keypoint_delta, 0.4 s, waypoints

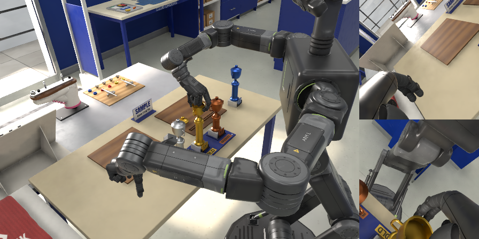R 39 687 1067, 0 100 0, 85 0 -53, 47, tips 15 16 124, 24 78 125, 6 78 125, -9 41 64, -21 39 57. L -168 631 592, 0 100 -1, 58 0 -82, 65, tips 15 -7 124, 24 -87 126, 6 -87 125, -10 -40 66, -21 -39 59. Base. Camera 926, -3 58 82, 100 6 0

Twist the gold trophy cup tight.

R502501502549500516448500484t502522496i499487498m500487497r499500495l500501497 L501499502502500496497500503t500500500i500499500m500500500r500500499l501500499 B500500500
